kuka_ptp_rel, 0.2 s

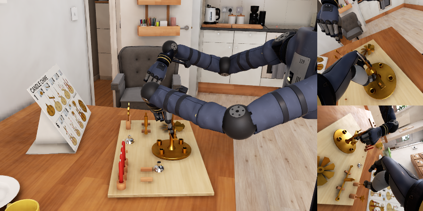R joints 53 45 -36 87 87 -71 -68, 627 -237 185, 43 3 -90, 9 99 8, 19, tips 15 23 124, 16 70 125, 7 43 75, -10 40 66, -21 39 59. L joints 67 11 -65 60 101 -79 -47, 544 -38 111, -28 -5 -96, 3 100 -6, 15, tips 15 -26 124, 15 -68 126, 7 -45 62, -10 -43 55, -22 -42 50. Torso joints 641. Base. Camera 582 1019 592, 1 -94 -35, -100 -1 1

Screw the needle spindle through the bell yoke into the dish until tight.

R: PTP_REL {A1 -0.08, A2 0.03, A3 0.06, A4 -0.18, A5 0.13, A6 0.03, A7 -0.24}
R: GRIP(18.7)
L: PTP_REL {A1 -2.30, A2 7.85, A3 -2.14, A4 15.51, A5 -9.63, A6 13.97, A7 25.36}
L: GRIP(16.8)
L: SET_thumb({thumb_x -0.1, thumb_y 1.1, thumb_z 0.0})
L: SET_middle({middle_x -0.5, middle_y 0.2, middle_z 5.8})
L: SET_ring({ring_x 0.2, ring_y 1.9, ring_z 4.2})
L: SET_little({little_x 0.1, little_y 2.1, little_z 3.7})
